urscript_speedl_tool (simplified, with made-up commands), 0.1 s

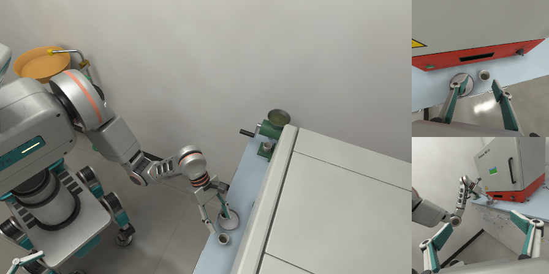R -372 820 150, 82 17 55, 53 15 -83, 144. L 84 941 363, 40 81 -43, -74 0 -68, 66. Camera 1024, 3 79 62, 100 -4 0

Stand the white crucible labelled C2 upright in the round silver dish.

right: speedl(in_tool([0.000, 0.000, 0.000, 0.00, 0.00, 0.00]), a=5)
right: rq_move(0)
left: speedl(in_tool([0.000, 0.005, 0.000, 0.00, -0.04, 0.00]), a=5)
left: rq_move(139)
